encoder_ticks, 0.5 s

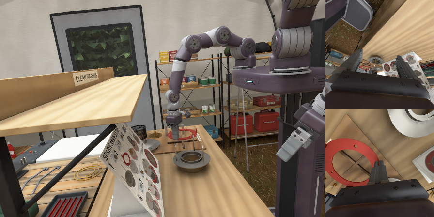R joints -13 63 24 73 0 19 44, 477 -95 870, 1 0 -100, 52 85 1, 2. L joints 74 26 46 89 29 45 -159, 212 436 1017, 24 -43 -87, 86 50 -1, 94. Torso joints 871. Base. Camera 554 886 1271, -2 -97 -23, -99 5 -10
1904,2769,2321,2884,2052,2261,2548,2,2892,2338,2569,3058,2381,2564,236,94,871,0,0,2048

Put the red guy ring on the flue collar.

1787,2658,2290,2928,2053,2361,2628,0,2891,2338,2569,3058,2381,2563,236,94,871,0,0,2048
